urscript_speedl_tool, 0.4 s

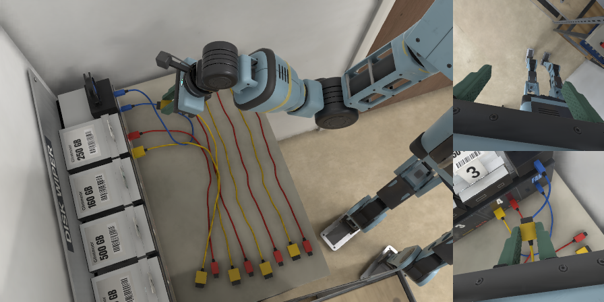R -134 886 452, -58 81 3, 3 -1 100, 23. L 472 645 -75, 0 100 0, -66 0 75, 110. Camera 1030, 0 93 36, 100 0 0

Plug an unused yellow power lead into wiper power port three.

speedl(in_tool([-0.008, -0.164, -0.003, 0.43, -0.01, -0.63]), a=5) # right
rq_move(255) # right
speedl(in_tool([0.000, 0.000, 0.000, 0.00, 0.00, 0.00]), a=5) # left
rq_move(0) # left
